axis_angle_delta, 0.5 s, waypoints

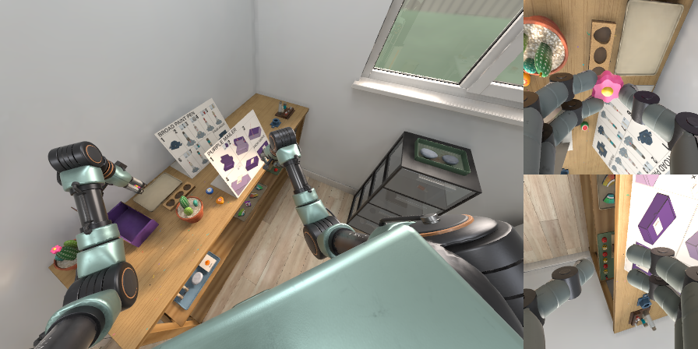R 603 -273 238, 43 -7 -90, 72 63 29, 27, tips 0 -23 145, 12 21 146, -12 22 146. L 644 259 291, 33 -5 -94, 71 67 21, 14, tips 0 15 145, 12 -19 146, -12 -13 146. Base. Head -22 51. Camera 125 -27 819, 58 -24 -78, -38 -92 0

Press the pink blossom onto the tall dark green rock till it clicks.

right position: 0.0 -0.2 -0.1; thumb: 0.0 0.0 0.0; index: 0.0 0.0 0.0; middle: 0.0 0.0 0.0
left position: -1.3 -10.9 -6.1; rotation: -0.05 0.42 -0.91 20.7; gripper: 0.0; thumb: 0.0 -2.0 -0.9; index: 0.0 1.6 -0.6; middle: 0.0 1.3 -0.5
base: 0.0 0.0 0.0
